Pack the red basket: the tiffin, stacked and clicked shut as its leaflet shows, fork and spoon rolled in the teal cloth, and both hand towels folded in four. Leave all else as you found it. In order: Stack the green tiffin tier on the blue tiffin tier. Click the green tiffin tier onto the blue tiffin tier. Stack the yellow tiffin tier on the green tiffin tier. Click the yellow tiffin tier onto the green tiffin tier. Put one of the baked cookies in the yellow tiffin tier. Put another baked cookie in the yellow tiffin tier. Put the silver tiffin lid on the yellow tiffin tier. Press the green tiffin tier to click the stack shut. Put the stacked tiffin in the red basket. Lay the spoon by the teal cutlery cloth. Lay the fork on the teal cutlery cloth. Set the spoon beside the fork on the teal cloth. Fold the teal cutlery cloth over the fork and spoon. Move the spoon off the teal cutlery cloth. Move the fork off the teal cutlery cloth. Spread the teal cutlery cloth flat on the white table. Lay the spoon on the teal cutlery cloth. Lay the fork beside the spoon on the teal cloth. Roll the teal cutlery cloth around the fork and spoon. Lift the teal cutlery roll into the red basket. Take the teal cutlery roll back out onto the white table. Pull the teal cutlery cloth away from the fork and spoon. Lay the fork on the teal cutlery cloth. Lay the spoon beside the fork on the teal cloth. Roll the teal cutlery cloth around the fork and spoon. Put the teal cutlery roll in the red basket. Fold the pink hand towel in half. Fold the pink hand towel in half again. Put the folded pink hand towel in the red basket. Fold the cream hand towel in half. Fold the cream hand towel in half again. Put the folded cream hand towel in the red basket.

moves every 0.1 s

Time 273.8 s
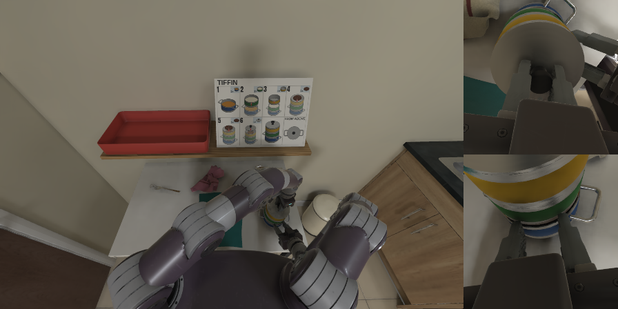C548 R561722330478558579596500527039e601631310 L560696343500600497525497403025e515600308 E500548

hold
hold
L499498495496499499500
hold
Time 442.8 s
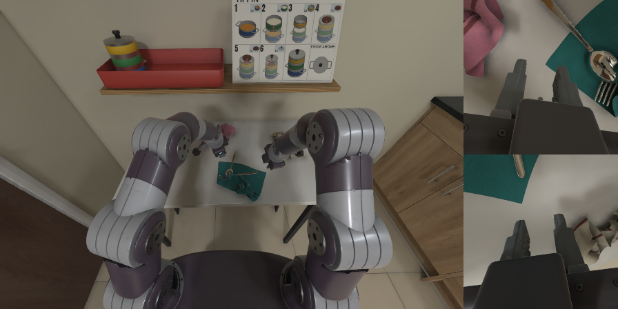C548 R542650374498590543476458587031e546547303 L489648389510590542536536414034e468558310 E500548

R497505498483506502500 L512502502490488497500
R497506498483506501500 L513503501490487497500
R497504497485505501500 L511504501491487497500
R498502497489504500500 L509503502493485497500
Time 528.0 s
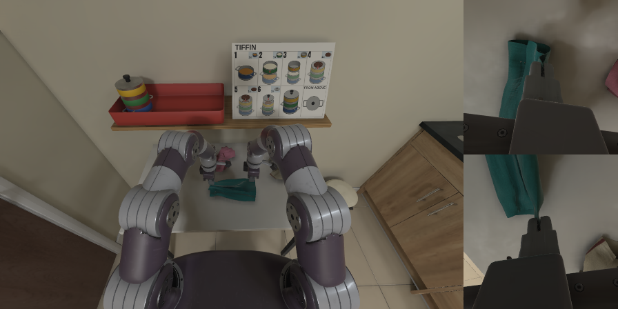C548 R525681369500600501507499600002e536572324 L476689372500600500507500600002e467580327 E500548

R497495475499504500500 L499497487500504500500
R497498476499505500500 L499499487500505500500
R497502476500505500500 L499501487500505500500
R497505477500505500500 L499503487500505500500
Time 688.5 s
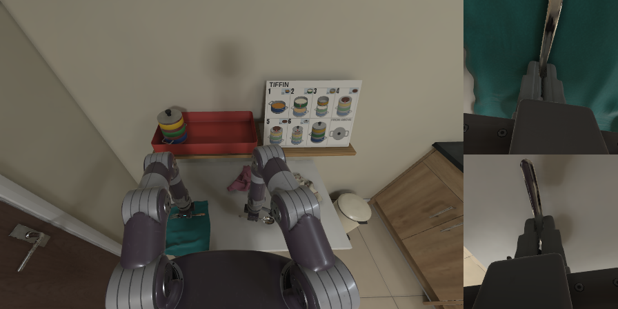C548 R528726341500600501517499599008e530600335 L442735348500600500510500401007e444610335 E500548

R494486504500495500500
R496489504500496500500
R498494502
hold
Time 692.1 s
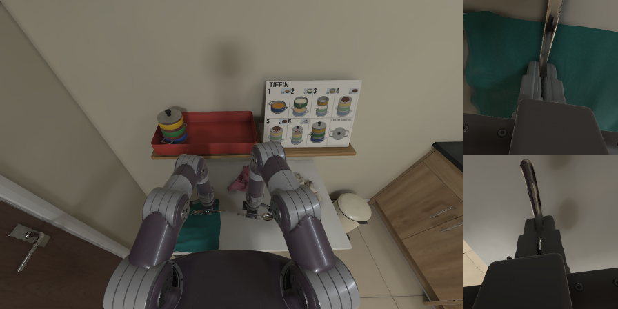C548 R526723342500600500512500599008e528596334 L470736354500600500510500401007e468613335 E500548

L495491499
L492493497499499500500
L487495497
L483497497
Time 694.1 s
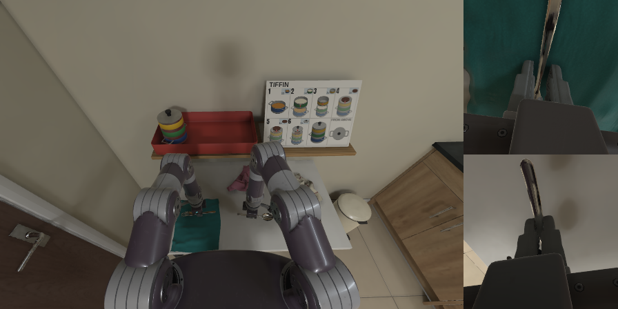C548 R526723342500600500512500599008e528596334 L456737352500600499511499401018e456612336 E500548

hold
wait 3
L501492499
L502484500501499500503
L501479500501495500500
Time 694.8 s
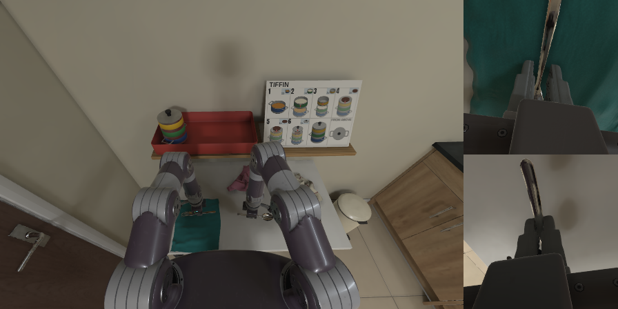C548 R526723342500600500512500599008e528596334 L457734352500600500512500401021e456609336 E500548

L499478500501491500500
L496480501500487499500
L492482502500484499500
L488485503500483499500
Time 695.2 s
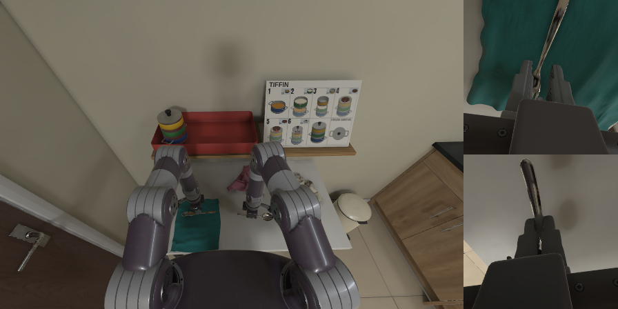C548 R526723342500600500512500599008e528596334 L455725353501600501529501404021e454601335 E500548

L486487504500483499503
L484488505501483499500
L483489505501482500503
L483491505500482500500
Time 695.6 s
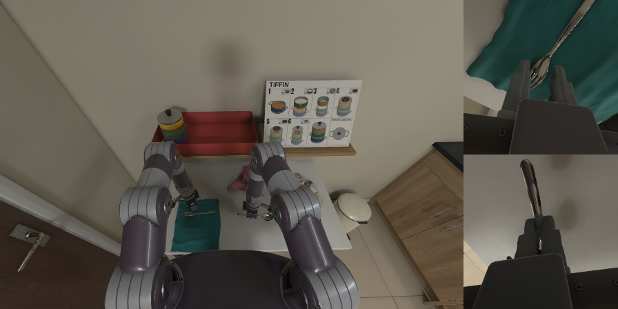C548 R526723342500600500512500599008e528596334 L448721355502600502552501415026e449597334 E500548

L484494505500482499500
L485496505500483499500
L487497504501483500500
L489498504501482500500
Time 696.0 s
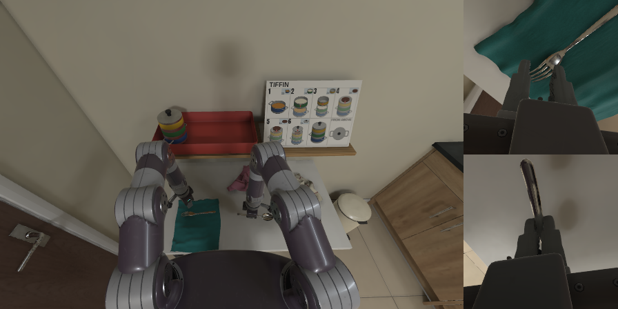C548 R526723342500600500512500599008e529596334 L442719357502600503572500431026e444596334 E500548

L490499504501482500503
L490499504501483500500
L490499503501483500500
L490500503501483500500
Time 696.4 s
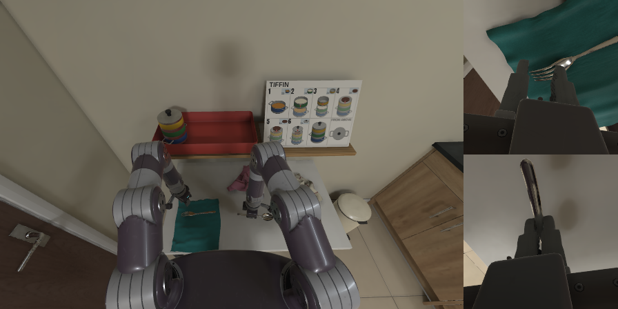C548 R526723342500600500512500599008e528596334 L437719359502600505588501452029e440596334 E500548

L491500504501483500500
L491500504502482500500
L491500503502482500500
L492501503501482500500
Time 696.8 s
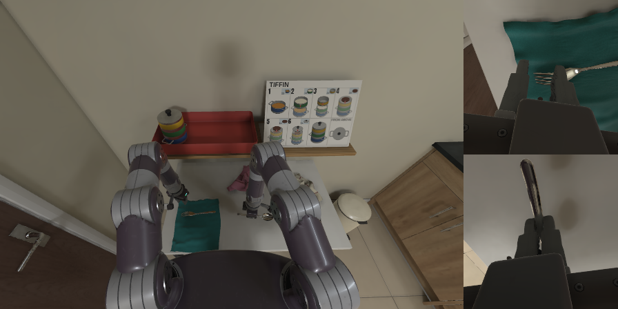C548 R526723342500600500512500599008e528596334 L433719361501600507597501476029e438597333 E500548

L492502503501483500500
L492502503501483500500
L493502503501483500500
L495502502501486500500
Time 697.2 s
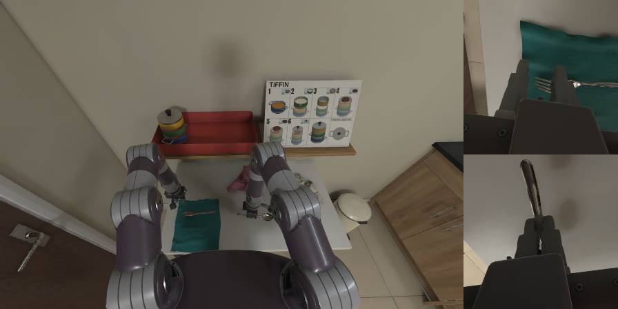C548 R526723342500600500512500599008e529596334 L430721363499600508600500501029e436599333 E500548

L496502501501490500500
hold
hold
L501499499500500500500
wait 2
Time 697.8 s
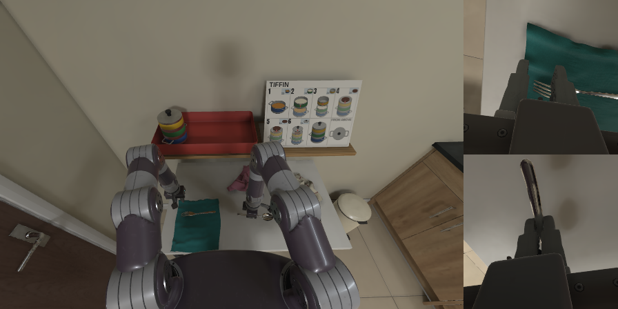C548 R526723342500600500512500599008e529596334 L429721363499600509599500510029e436600333 E500548

L500498499
R501498499e501500499 Le500500499
Re501500498 L501498499e500501498
Re501500497 Le501502497
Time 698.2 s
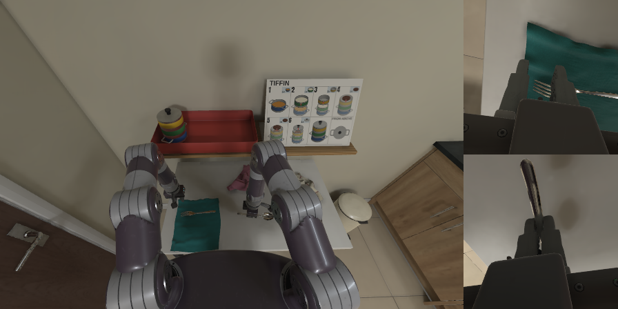C548 R526720342500600500512500599008e529594334 L429719363499600509599500510029e436597333 E500548

Re501501497 Le501502497
Re501501498 Le501502497
Re501501498 Le501502498
Re501501498 Le500502499
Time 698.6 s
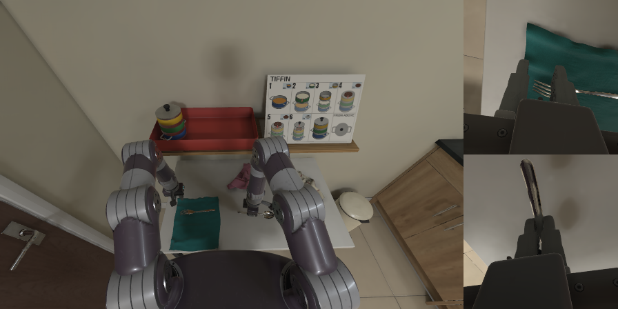C548 R526716342500600500512500599008e529589333 L429714363499600509599500510029e436593332 E500548

Re501501498 L500499499e500502499
Re501501499 Le500502499
Re500501499 Le500502499
Re500501499 Le501502500
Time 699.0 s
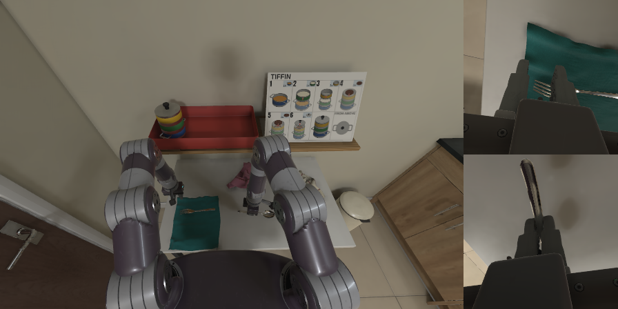C548 R526713342500600500512500599008e529587332 L428712363499600509599500510029e436591331 E500548

Re500501499 Le501502500
Re500501499 Le501502500
Re500501499 Le500502500
Re500501499 Le500502500
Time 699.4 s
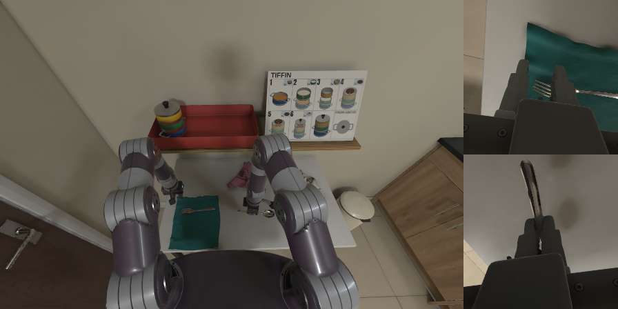C548 R526712342500600500512500599008e529586331 L429711363499600509599500510029e436590331 E500548

Re500501499 Le500502500
Re500501499 Le501502500
hold
Re500501500 Le500502500
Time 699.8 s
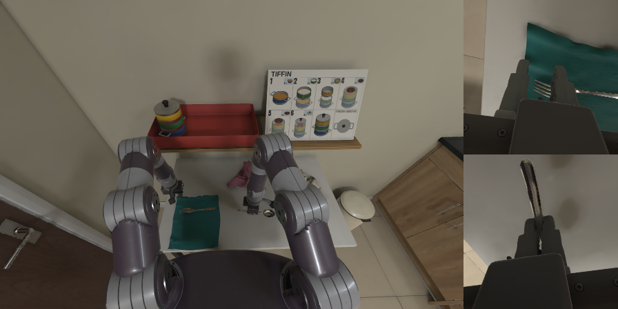C548 R526711342500600500512500599008e530585331 L429709363499600509599500510029e436589331 E500548

Re500501500 Le500502500
Re500502500 Le500502500
Re500501500 Le500502500
Re500501500 Le500502500
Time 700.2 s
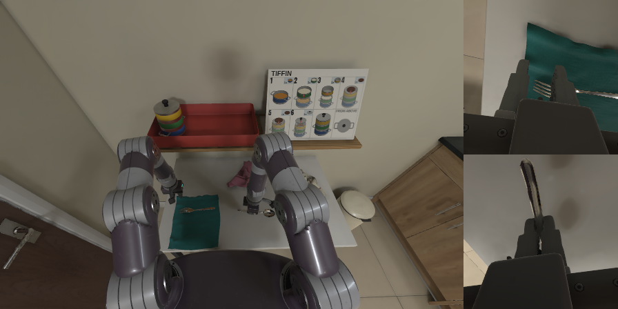C548 R526710342500600500512500599008e530584331 L428709363499600509599500510029e436589330 E500548

Re500501500 Le500502500
Re501501500 Le500502500
Re501501499 Le500502500
Re501502499 Le500502500
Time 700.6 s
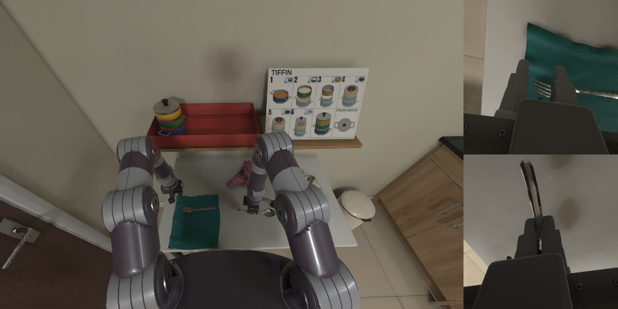C548 R526709342500600500512500599008e530583330 L428708363499600509599500510029e436588330 E500548

Re501502499 Le500502500
R500500499e500502499 L501499500e500502500
Re500502499 Le501502500
Re501501499 Le500502500
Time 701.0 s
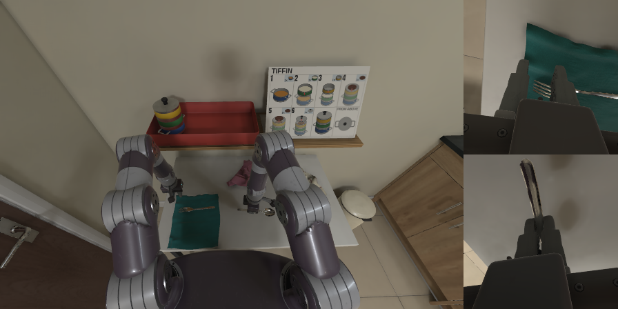C548 R526708342500600500512500599008e530582330 L429707364499600509599500510029e437587330 E500548

Re501501500 L500499499e500502499
Le500502498
Re501502499 Le500502499
Re501501499 Le500502500
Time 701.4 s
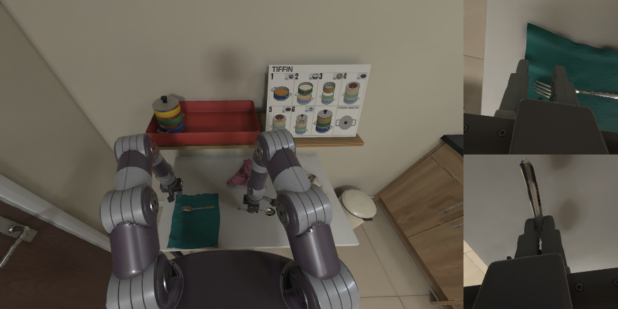C548 R526706342500600500512500599008e530580329 L428705363499600509599500510029e437585329 E500548

Re501501500 Le500501500
Re501501500 Le500502500
Re501501500 Le500502500
Re501501500 Le500502500
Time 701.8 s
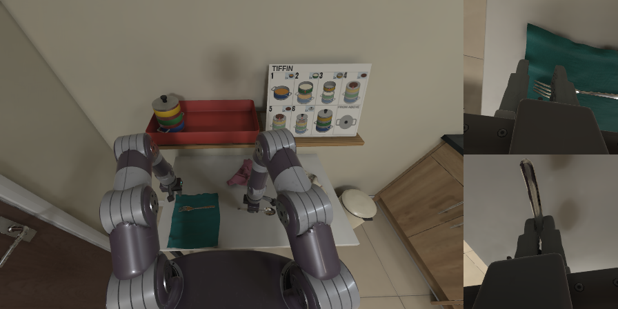C548 R526705342500600500512500599008e530580329 L428704363499600509599500510029e437585329 E500548

hold
R497499500 L499499499500499500500
R491499500500499500500 L496499499
R483499501500498500500 L492499499500498500500
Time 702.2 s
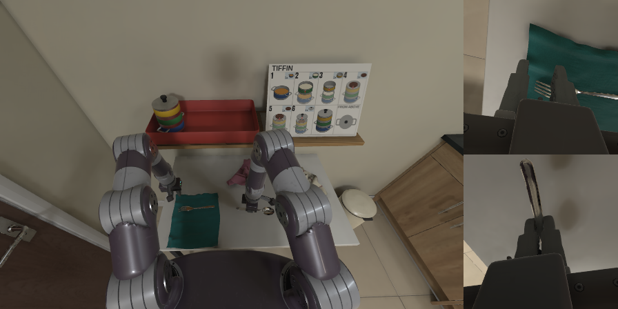C548 R524705342500600500512500599008e529580329 L428704363499600509599500511029e436585329 E500548

R475499502500497500500 L488499499500497500500
R470499502500497500500 L486499498500496500500
R469499502500497500500 L486499498500496500500
R470499501500497500500 L487499498500497500500
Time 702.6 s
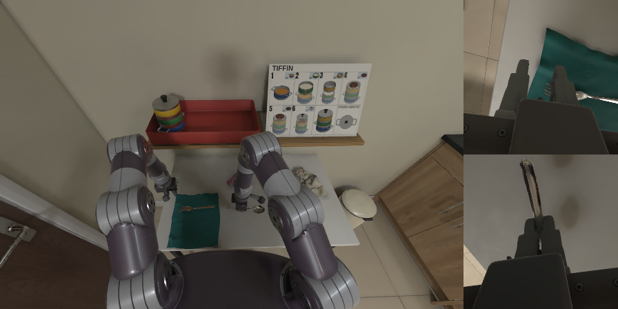C548 R511705343501600500507500600008e521581326 L422704363499600508599500517029e433585328 E500548

R470499501500497501500 L488498498500497500500
R469500502500497501500 L488498499501496500500
R469499502500497500500 L489498499501496500500
R470499501500497500500 L489499499500496501500
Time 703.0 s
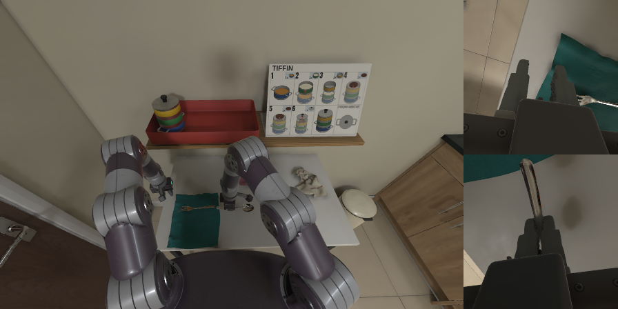C548 R499705344501600500503500600008e512583323 L417704363499600509598499521029e429585327 E500548

R470500500500497501500 L489498498500496501500
R470500501501497501500 L489498498500497500500
R470500501 L490498498500497500500
R469500501500498500500 L490498498500497500500
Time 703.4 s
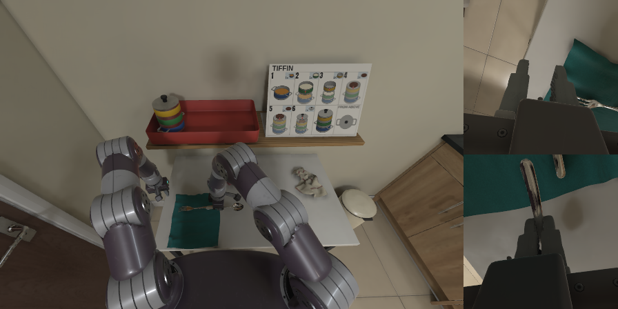C548 R485706344500600500499500600008e505586320 L412703362498600509596500527029e427586326 E500548

R469500500500498500500 L490498499500497500500
R469501500500497501500 L490498499500496500500
R470502500 L491498498500496501500
R470501501500498501500 L492498498500497501500
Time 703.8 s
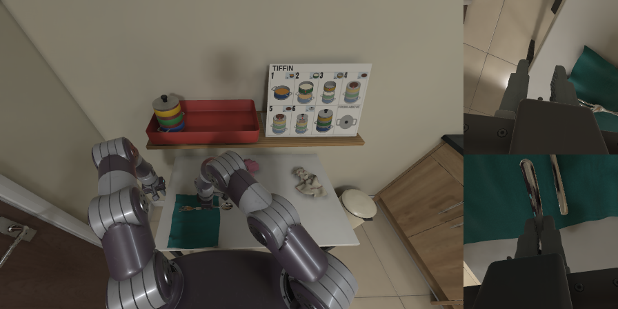C548 R473706345500600500496500600008e499591317 L408703362498600509595500531029e424586325 E500548

R470501501501498500500 L493498498500497500500
R470502500501498500500 L494499498500497500500
R471503499500498501500 L496499499500497500500
R472506499500498501500 L497499500
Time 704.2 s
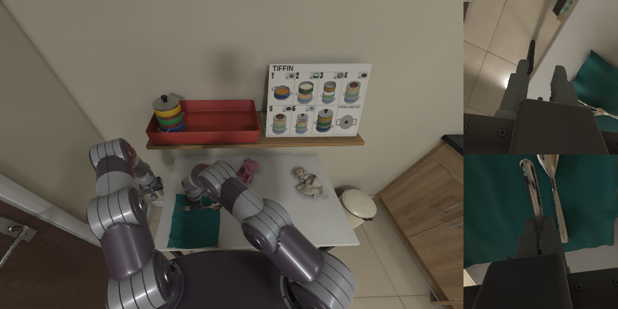C548 R459708345500600500493500600008e493597314 L405703362497600508594500535029e423587325 E500548

R472509500 L498498500
R476511499 L499498499
R482510500
R489507499 L500499499
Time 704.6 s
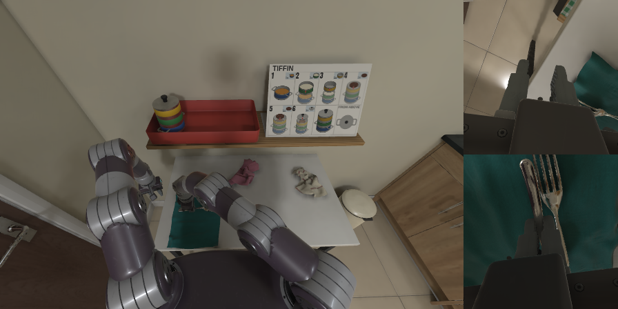C548 R449712345500600500492500600008e490608312 L404703362497600508593500536029e422587325 E500548

hold
hold
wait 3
R501499499
R501500498
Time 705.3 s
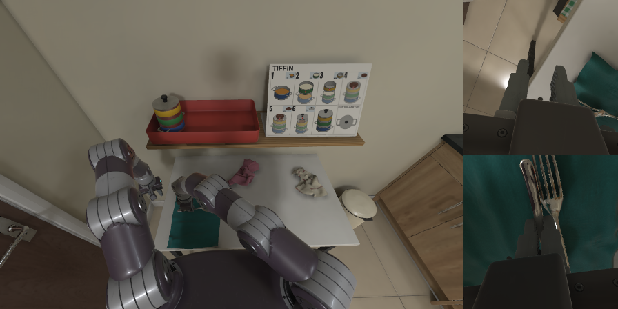C548 R449713345500600500492500600008e489610311 L404703362497600508593500535029e422587325 E500548

R501502497
R502503496
R502504496
R502504497
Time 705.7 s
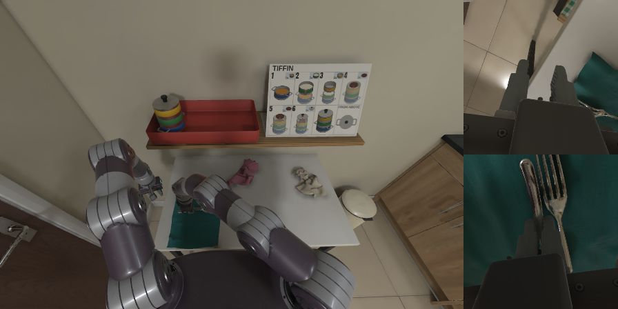C548 R449714344500600500492500600008e489610311 L404703362497600508593500535029e422587325 E500548

R501504498
R501504499
R501505499
R501505499
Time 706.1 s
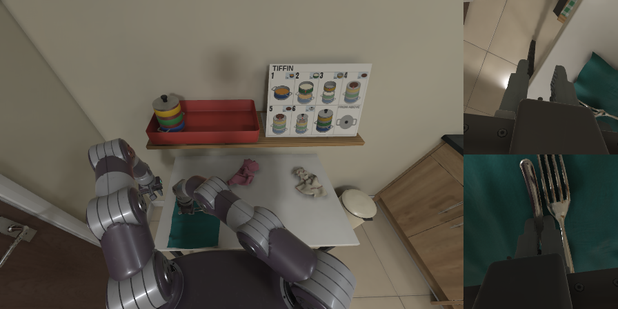C548 R449717343500600500492500600008e489612311 L404703362497600508593500535029e422587325 E500548

R501504499
R501504499
R501503499
R501499499
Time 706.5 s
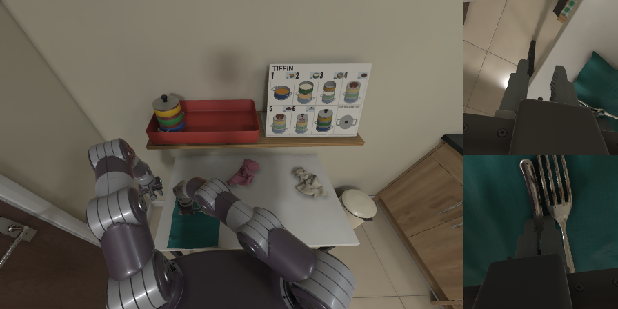C548 R449719343500600500492500600008e489614311 L404703362497600508593500535029e422587325 E500548

hold
hold
hold
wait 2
R501498499500500500510
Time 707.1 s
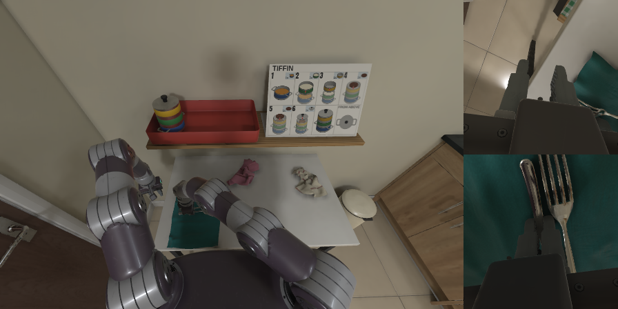C548 R449719343500600500492500600008e489614311 L404703362497600508593500535029e422587325 E500548

R501499499500500500505
R501499499
hold
R501499499500500500503
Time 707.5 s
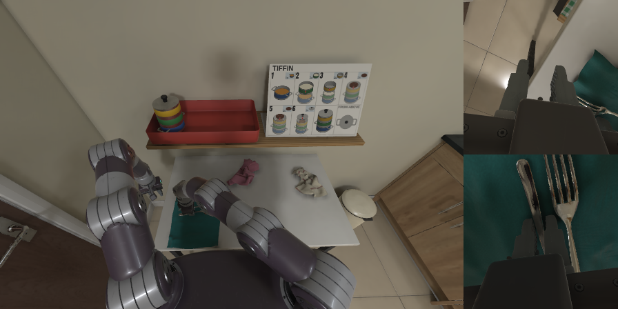C548 R449719343500600500492500600013e489614311 L404703362497600508593500535029e422587325 E500548

R501499499
hold
hold
R501491499
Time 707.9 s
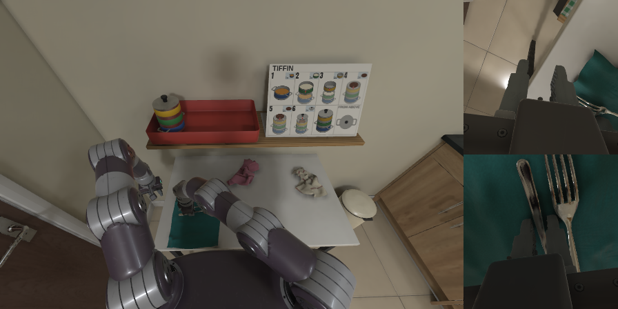C548 R449718343500600500492500600016e489614311 L404703362497600508593500535029e422587325 E500548

R501483499501501500500 L501498499
R501478499501504500503
R502478499500507501504 L502498499501501501500
R505480501500512501500 L503498500501502501500
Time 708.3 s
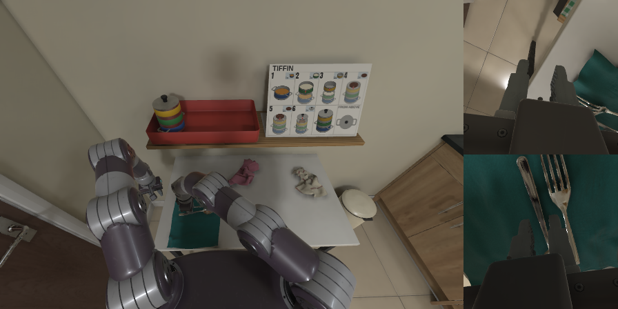C548 R449710343499600501500499600020e489606311 L404703362497600509594500535029e422586325 E500548

R508484503500516501500 L504499500501503500500
R510487505500518501500 L505499500501503500500
R512489507501518502503 L506499500501503500500
R515490508501518502500 L507498500501503501500
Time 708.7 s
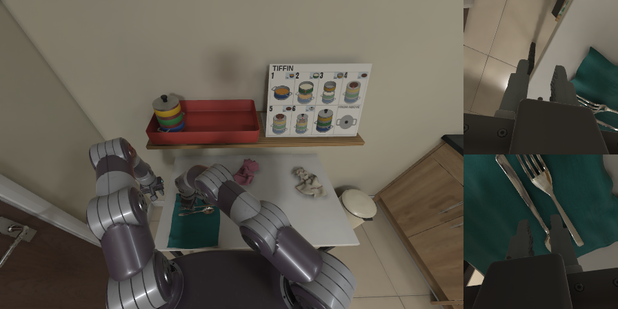C548 R452705346498600502522499598023e491599312 L406703362497599510595500531029e423586325 E500548

R516492508500517501500 L507499500501502501500
R516493509500517501500 L508499500501502500500
R515494509500518501503 L508499500501503500500
R515496508501518501500 L508498499501503500500
